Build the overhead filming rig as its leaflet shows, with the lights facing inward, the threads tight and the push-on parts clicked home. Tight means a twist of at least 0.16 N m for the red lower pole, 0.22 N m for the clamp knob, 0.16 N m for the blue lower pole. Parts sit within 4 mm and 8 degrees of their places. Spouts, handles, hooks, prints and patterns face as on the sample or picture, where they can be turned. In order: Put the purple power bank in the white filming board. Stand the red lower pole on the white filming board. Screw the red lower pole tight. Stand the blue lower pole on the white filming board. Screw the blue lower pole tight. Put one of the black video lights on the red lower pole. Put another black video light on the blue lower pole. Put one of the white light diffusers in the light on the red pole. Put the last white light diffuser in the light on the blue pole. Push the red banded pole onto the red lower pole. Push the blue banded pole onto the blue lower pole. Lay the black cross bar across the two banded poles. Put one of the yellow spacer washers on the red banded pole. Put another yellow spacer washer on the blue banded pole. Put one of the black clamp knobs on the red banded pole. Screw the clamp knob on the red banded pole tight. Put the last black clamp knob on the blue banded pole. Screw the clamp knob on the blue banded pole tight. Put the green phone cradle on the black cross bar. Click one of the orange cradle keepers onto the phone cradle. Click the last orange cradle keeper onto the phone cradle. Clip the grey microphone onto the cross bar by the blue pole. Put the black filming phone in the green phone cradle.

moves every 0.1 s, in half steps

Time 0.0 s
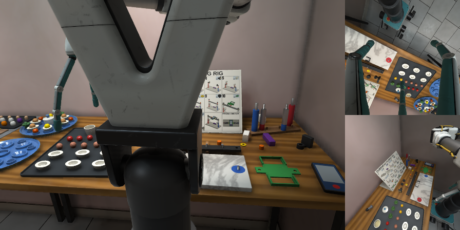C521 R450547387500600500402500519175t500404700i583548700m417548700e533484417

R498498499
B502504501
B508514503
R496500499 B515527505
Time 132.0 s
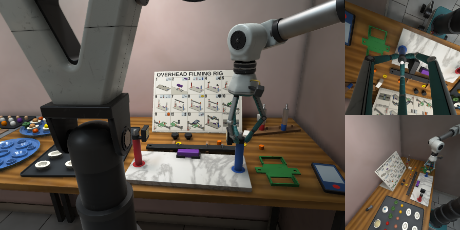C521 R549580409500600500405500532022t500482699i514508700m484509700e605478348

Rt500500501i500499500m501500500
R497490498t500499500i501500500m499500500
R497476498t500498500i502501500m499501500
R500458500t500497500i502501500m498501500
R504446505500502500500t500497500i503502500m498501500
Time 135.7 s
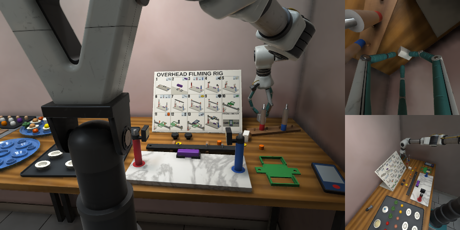C521 R608598513517596521485482597044t500472700i525514700m475514700e576507412

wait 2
R496494495
hold
R496494495
hold
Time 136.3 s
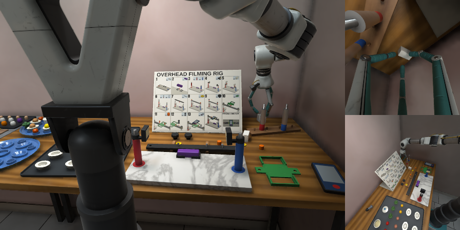C521 R608598513517596521485482597044t500472700i525514700m475514700e577507411

hold
R497506498
R496516499501502498500
R496530499
R496536499
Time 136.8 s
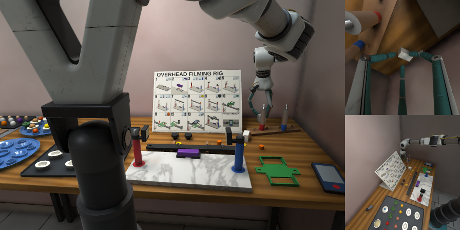C521 R608600513518596521486481597044t500472700i525514700m475514700e576508412

R497530498
R498520499
R497510498
R497504498
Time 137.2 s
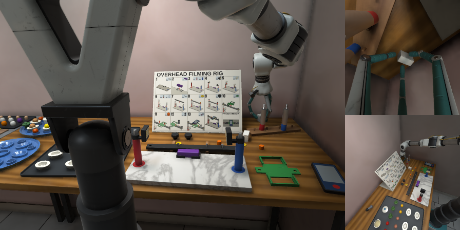C521 R608606513518596521486481597044t500472700i525514700m475514700e573509414

hold
hold
hold
Rt500503500i496498500m504498500
Rt500509500i491496500m508495500
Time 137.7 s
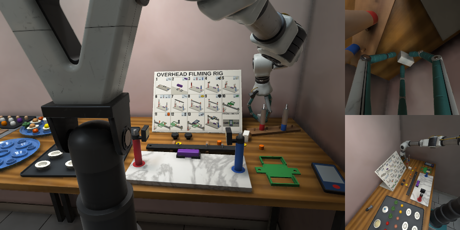C521 R608606513518596521486481597042t500472700i524513700m476514700e573510414

Ri493497500m507496500
Rt500505499i493496498m507496498
Rt500502500i497498500m503499500
Rt500502500i497498499m503499499
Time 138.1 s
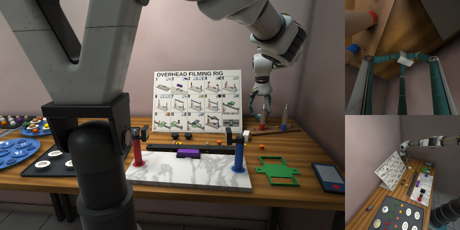C521 R608606513518596521486481597026t500480699i517510700m483509700e573510414

Rt500506498i492496497m508496497
R498496496t500507497i490495496m510495496
Rt500506498
hold
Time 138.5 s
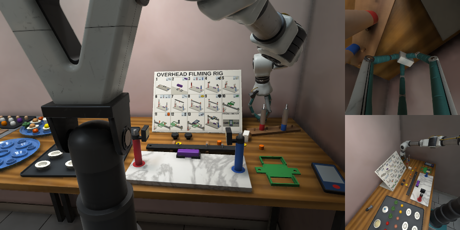C521 R608606513518596521486481597023t500482698i516509699m484509699e573510414

hold
hold
R495480496
R495460496500496500500
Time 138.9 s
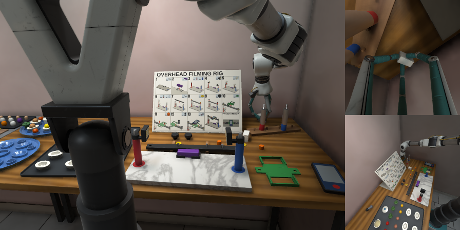C521 R608605513518596521486481597023t500482699i516509699m484509699e573509414

R496430495496484499500
R493406490491468498500
R481386479487450498500
R465380464482438497500
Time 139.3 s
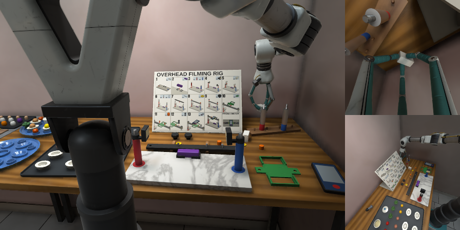C521 R606590512515597519466486593023t500482699i516509699m484509699e579505410

R447386443481432499500
R431400429481428499500
R420418416483430500500
R412432407484432501500
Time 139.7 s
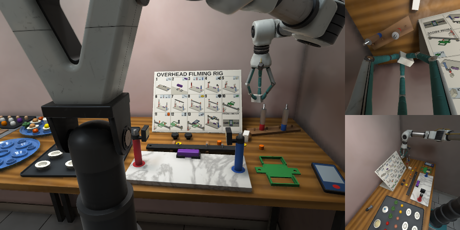C521 R595574500509598515431496573023t500482699i516509699m484509699e588499401

R408446402485434504500
R405456400486436505500
R403462399486438505500
R402462400489440504500
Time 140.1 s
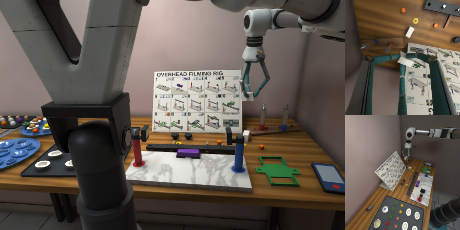C521 R579566483503599510409499542023t500482699i516509699m484509699e595495389

R401464402489440504500
R400466403491438506500i490496497m509496498
R396468405491438508500
R394470409491438508500
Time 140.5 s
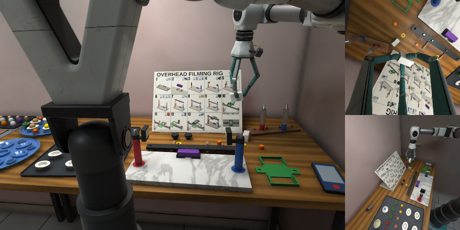C521 R564561469499600506401498512023t500483699i516509699m484509699e598493382

R389474415493438510500
R386478418494438508500e504496491
R381482422496438509500e499500502
R378484427496438509500e496504512
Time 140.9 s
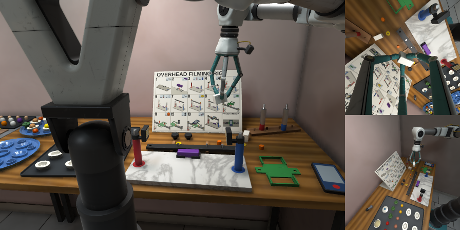C521 R542557453492600501405493471023t500483699i516509699m484509699e599492380

R376488433497438510500
R374490439497438510500
R371494442499438512500
R370496444500440513500
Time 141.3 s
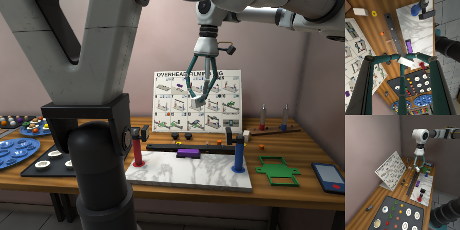C521 R523556444487599497419488442023t500483699i516509699m484509699e596496387

R369498445500440513500i490496497m510496497
R369500445502440514500
R368500447502440514500
R368500447504442515500
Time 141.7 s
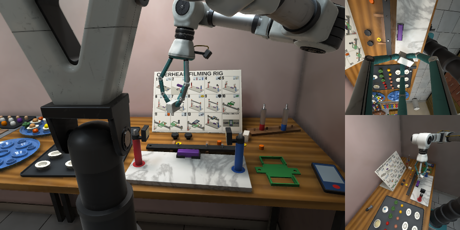C521 R497556433481598492450483415023t500483699i516510699m484509699e589502398

R369500448504442515500
R375502450504444515500
R398504459503454512500
R427504471503468510500
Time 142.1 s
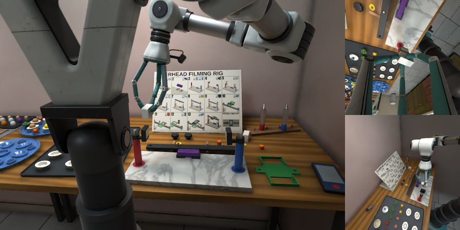C521 R477557426477596487479482404023t500483699i516510699m484509699e577509410

R459504482502482507500
Rt500504499m511497497
hold
hold
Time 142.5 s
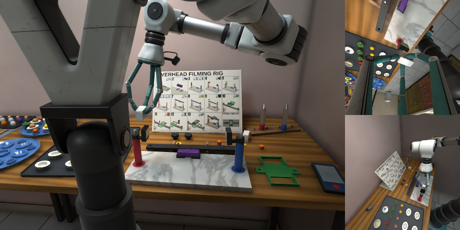C521 R474557424475596487485483403023t500483699i516509699m484509699e574511412

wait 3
R498500499
R497502500
hold
hold
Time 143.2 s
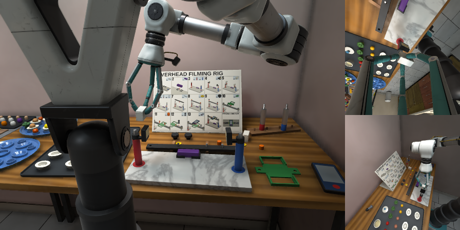C521 R474558425475596487485483403023t500483699i516509699m484509699e574511412

hold
R495504496502500491500
R494510495503502482500
R489520492507502470500
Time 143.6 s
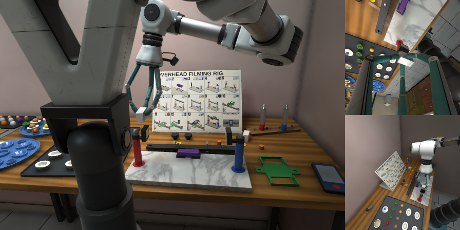C521 R474559424481597488483485403023t500483699i516509699m484509699e572511414

R486528492509502462500e437478568
R487530490508502466500e445472561
R491524496505502476500e465472541
R498516499e492484514
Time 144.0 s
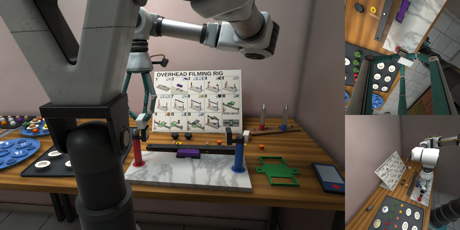C521 R473564424498600491480491402023t500483699i516509699m484509699e562508425

R506508502
R509506504499500504500
R511504506497500510500
R514506505494498525500
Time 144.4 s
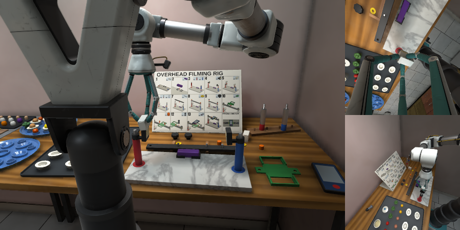C521 R475566425497600491480490402023t500483699i516509699m484509699e564507423

R516508502491498536500
R516508502491498536500
R513506500493500530500
R506502502497500518500
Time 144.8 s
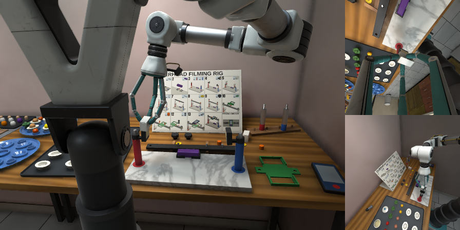C521 R476567425476596486484482403023t500483699i516509699m484509699e576509411

Rt500503500i489497497m510496497
hold
Rt500502500i491498497m509496497
hold
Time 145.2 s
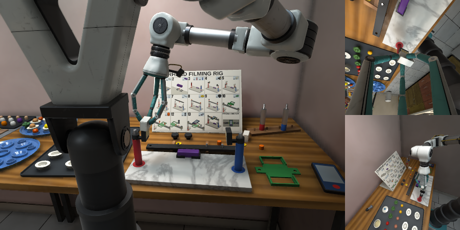C521 R476567425474595486484481403023t500482699i516510699m484509699e578509408

Rm510496497
R497506498t500502499i492498498m508497497
R495520496t500501499i494499498m507498498
R494530495m506498498
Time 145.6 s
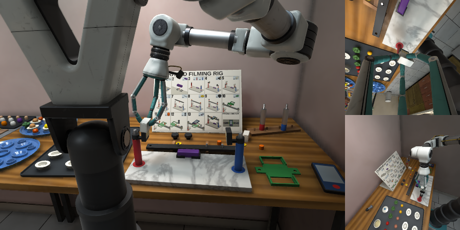C521 R476569425474596486484481403024t500482699i516510699m484509699e578510408

R494534495t500501500i495499499m505498499
R495526496
R495516496t500501500i496499499m505499499
Rm505499499
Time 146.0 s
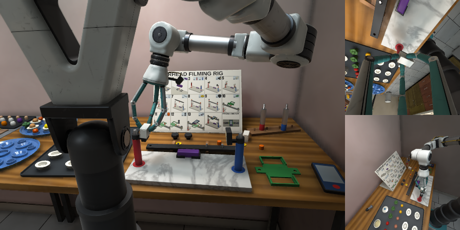C521 R476573425474596486484481403025t500482699i516510699m483509699e578512407

Rm504499499
hold
R498498499i497499499
Rt500501500m503499499
Rt500501500i499500500m501500500
R498494499t500499500i501500500m499500500
R498480499t500498500i501501500m499501500
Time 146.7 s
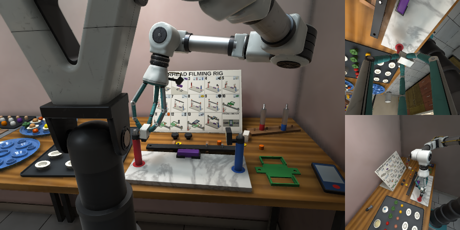C521 R476573425474596486484481403026t500482699i517510700m482510700e578512407

R503466500t500497500i502501500m499501500
R523460502501502498500t500497500i502502500m498501500
R551464505501504496500t500494500i505503500m495503500
R587474510502506494500t500493500i506503500m494503500
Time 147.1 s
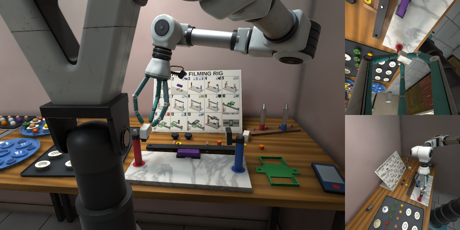C521 R478569425475596486484482403032t500478699i519512700m480511700e580509406

R614486515502506491500m496503500
R630494516503508490500
R636498518503508490500
R635502523503508490500
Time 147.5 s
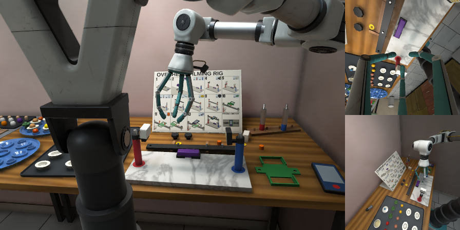C521 R501567428479597489478484404044t500472699i524514700m475514700e592501392

R633508529503508490500
R629514534504508488500
R626520541504508488500
R623526549504508488500
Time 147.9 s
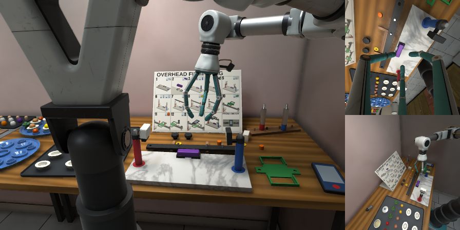C521 R524569434484598491473487405044t500472699i524514700m475514700e599495379

R620532557506508489500e515474466
R614538565506510489500e510482480
R608544570506510489500e502498494
R601550575506510489500e494508511
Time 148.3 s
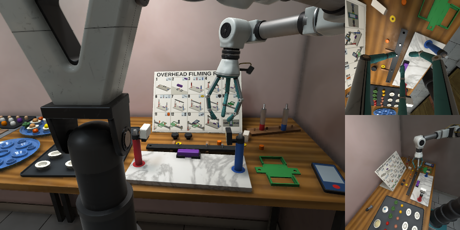C521 R545576445490599494467491406044t500472699i524514700m475514700e601492376

R593556579506508489500e490518520
R591560582506508489500
R588562583506508489500
R586562582506508489500
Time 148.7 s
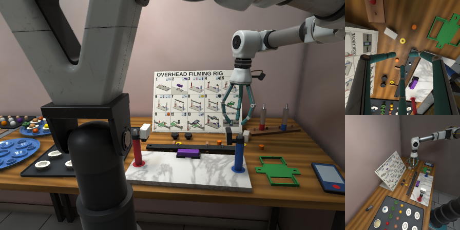C521 R562586459495600497462495408044t500472699i524514700m475514700e598496381

R581560575507508490500
R562552561506506492500
R545540541505504494500
R522522521504502495500
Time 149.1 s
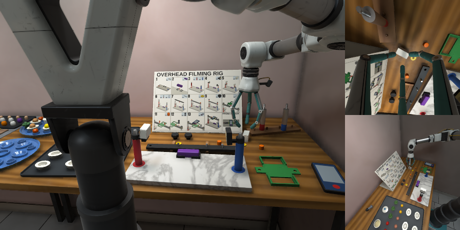C521 R574596470499600499458498409044t500472699i524514700m475514700e595500387

R508508509
hold
R498498499
hold
hold
